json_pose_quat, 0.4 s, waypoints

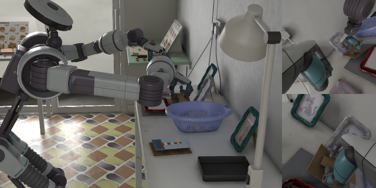R 819 -13 54, -1 0 -100, 98 -19 -1, 18, tips 24 31 134, 25 83 136, 9 55 79. L 773 210 176, 25 -22 -94, -70 63 -33, 0, tips 30 -54 100, 26 -60 154, 8 -55 93. Base. Camera 27 -1961 827, 26 90 -34, 96 -27 0
{"right": {"position": [0.819, -0.013, 0.054], "rotation": [0.001, -0.771, -0.637, 0.003], "gripper": 0.018, "thumb": [0.024, 0.031, 0.134], "index": [0.025, 0.083, 0.136], "middle": [0.009, 0.055, 0.079]}, "left": {"position": [0.773, 0.210, 0.176], "rotation": [0.070, -0.399, 0.901, -0.154], "gripper": 0.000, "thumb": [0.030, -0.054, 0.100], "index": [0.026, -0.060, 0.154], "middle": [0.008, -0.055, 0.093]}, "base": [0.000, 0.000, 0.000]}

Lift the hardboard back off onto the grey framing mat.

{"right": {"position": [0.821, -0.002, 0.010], "rotation": [0.001, -0.771, -0.637, -0.001], "gripper": 0.002, "thumb": [0.025, 0.048, 0.128], "index": [0.028, 0.065, 0.128]}, "left": {"position": [0.773, 0.209, 0.176], "thumb": [0.031, -0.055, 0.100]}}
